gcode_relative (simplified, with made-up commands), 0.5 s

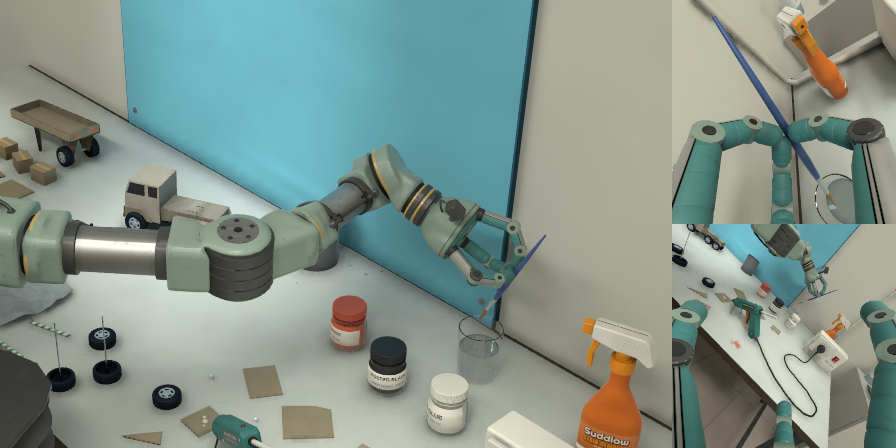R 437 -124 959, 13 99 -7, 98 -12 16, 142, tips 0 -82 147, 71 41 147, -71 41 147. L 737 516 962, 90 -18 -40, -27 -95 -18, 4, tips 0 13 133, 7 -6 132, -6 -6 133. Camera 870 -841 1802, -25 83 -50, 95 30 3

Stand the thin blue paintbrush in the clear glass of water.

T1 G91 G1 X0.0 Y0.4 Z0.0
T2 G91 G1 X-6.9 Y8.5 Z-65.6 A0.0 B0.0 C0.0 S0.0
